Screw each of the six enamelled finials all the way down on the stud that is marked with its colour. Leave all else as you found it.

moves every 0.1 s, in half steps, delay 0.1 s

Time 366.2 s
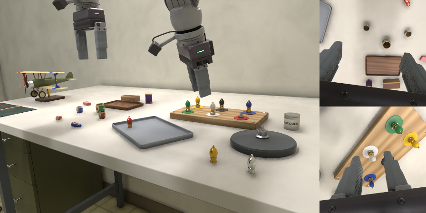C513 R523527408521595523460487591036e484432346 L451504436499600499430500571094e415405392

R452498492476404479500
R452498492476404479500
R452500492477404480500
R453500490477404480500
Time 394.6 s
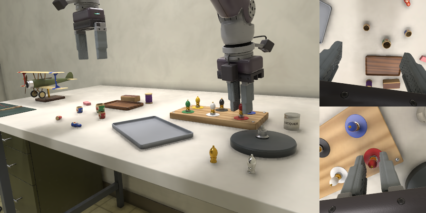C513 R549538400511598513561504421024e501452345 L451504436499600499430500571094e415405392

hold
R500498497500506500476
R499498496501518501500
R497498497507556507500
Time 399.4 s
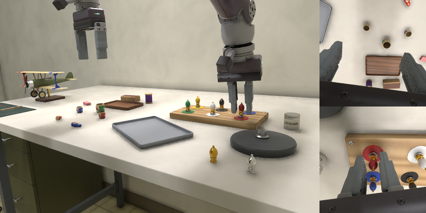C513 R549539400511598513403508523024e501452345 L451504436499600499430500571094e415405392

R497498497486382483500
R499498499486382483500
R499498499486382483500
R500498497486382483500
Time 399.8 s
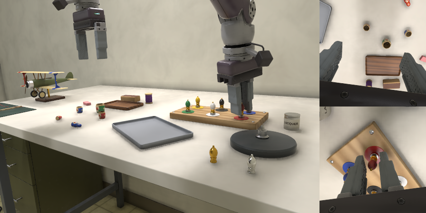C513 R549539400511599513423517439024e501452345 L451504436499600499430500571094e415405392

R500498497486382483500
R499498499487382482500
R499496499487382482500
R497496497486382483500
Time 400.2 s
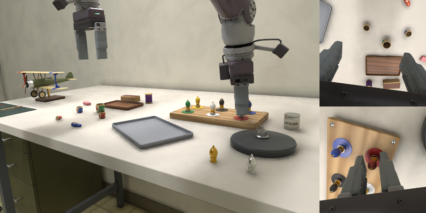C513 R549539400511598513501513401024e501452345 L451504436499600499430500571094e415405392

R499498499487390484500
R499498499493432490500
R500498497497476497500
hold
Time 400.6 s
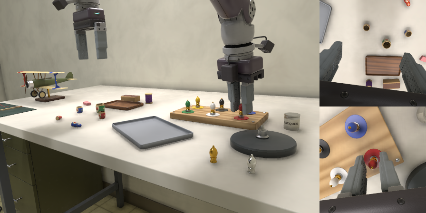C513 R549539400511598513560504420024e501452345 L451504436499600499430500571094e415405392

hold
R499498499501506499476
R499498499503518500500
R497498497507556507500
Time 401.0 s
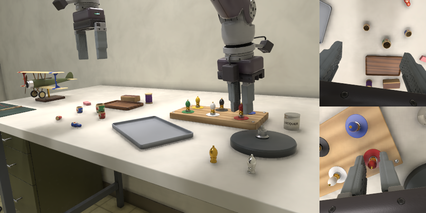C513 R549539400512598513558504419013e501452345 L451504436499600499430500571094e415405392

R497498497511596514500
R497498497514614517500
R497498497516618518500
R497498497516618518500
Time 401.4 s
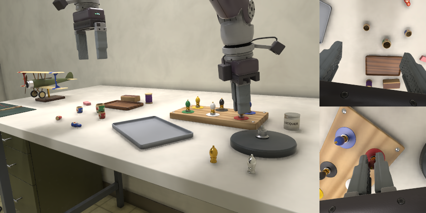C513 R549539400512598512503512401012e501452345 L451504436499600499430500571094e415405392

R497498497517618517500
R499498499516620515500
R499498499516620515500
R499498499516618515500
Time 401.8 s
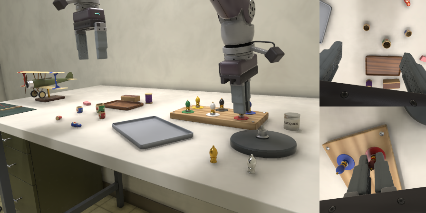C513 R549539400511599512417516447013e501453345 L451504436499600499430500571094e415405392

R499498499516618515500
R499498499516618515500
R499498499516618515500
R499500499516618518500
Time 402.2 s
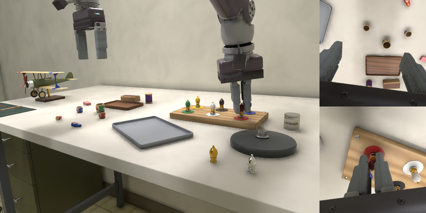C513 R549539400512599512403509521012e501452345 L451504436499600499430500571094e415405392

R499498499516618518500
R499498499516618518500
R499498499516618515500
R499498499517618517500
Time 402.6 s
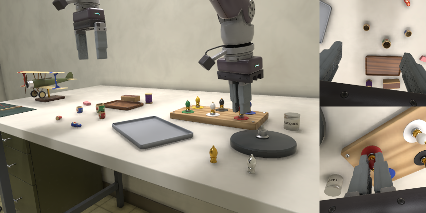C513 R549539400511599512455494589012e501453345 L451504436499600499430500571094e415405392

R499498499517618517500
R500498497516618518500
R500498497517618517500
R500498497516618515500
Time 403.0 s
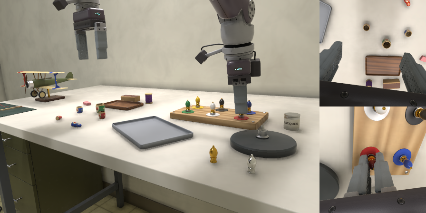C513 R549539400511599512551484585013e501453345 L451504436499600499430500571094e415405392

R500500497516620515500
R499500499517620514500
R500500497516618515500
R500500497514618517500
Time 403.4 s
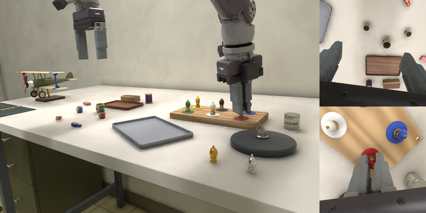C513 R549539400511598513599487511012e501452345 L451504436499600499430500571094e415405392

R500500497513610516500
R499500496509564508500
R497498497501508501512
R497498497493448493500
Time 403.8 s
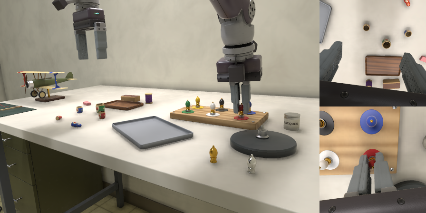C513 R549539400512598513588496452012e501452345 L451504436499600499430500571094e415405392

R499498499489404486500
R499498499487386484500
R499498499486382483500
R500498497486382483500
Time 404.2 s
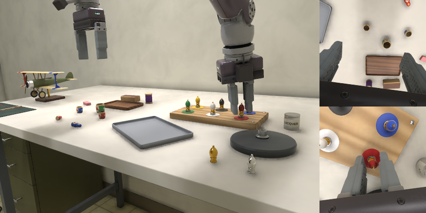C513 R549539400511598513597486520024e501452345 L451504436499600499430500571094e415405392

R500498497486382483500
R499498499486382483500
R497498497486382483500
R497498497486382483500
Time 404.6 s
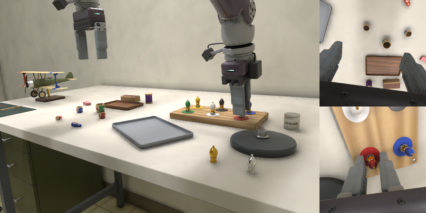C513 R549539400512598513544483588024e501452345 L451504436499600499430500571094e415405392

R499498499486382483500
R499498499484382485500
R500498497484382485500
R499498496486382483500
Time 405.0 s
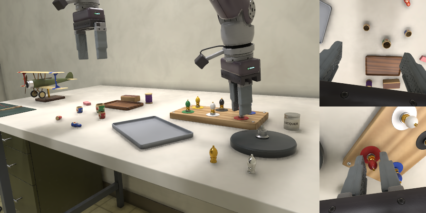C513 R549539400511599513468491594024e501453345 L451504436499600499430500571094e415405392

R499496499486382483500
R499496499486382483500
R497498497486382483500
R499498496486382483500
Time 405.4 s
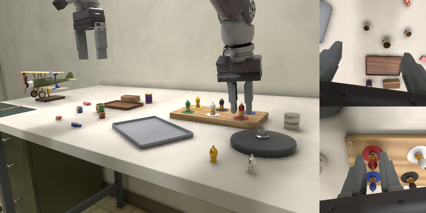C513 R549539400511599513403508524024e501452345 L451504436499600499430500571094e415405392

R499498499486382483500
R499498499486382483500
R499498499486382483500
R500498497486382483500
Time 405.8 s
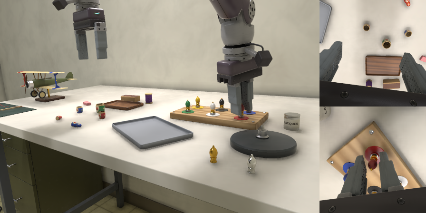C513 R549539400511599513422517439024e501453345 L451504436499600499430500571094e415405392

R500498497486382483500
R499498499486382483500
R499498499486382483500
R499498499487382482500
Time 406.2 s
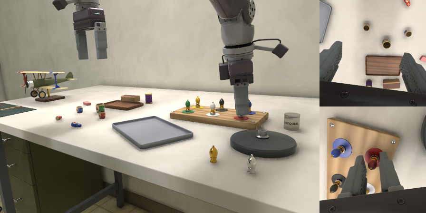C513 R549539400512599512500512401024e501453345 L451504436499600499430500571094e415405392

R499498499487390484500
R497498497493430490500
R499498496497474497500
hold
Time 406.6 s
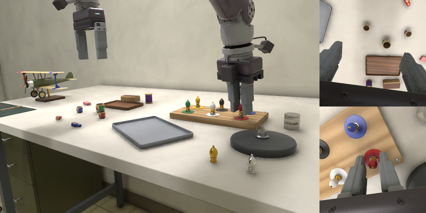C513 R549539400512598513559503420024e501452345 L451504436499600499430500571094e415405392

hold
R499498499501506501476
R499498499503518503500
R499498499507556507500
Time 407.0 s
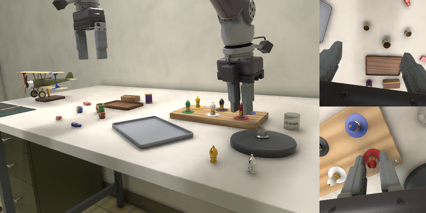C513 R549539400511599513560504420022e501452345 L451504436499600499430500571094e415405392

R499498499513596513500
R499498499516614515500
R499498499514618517500
R499498499516618518500
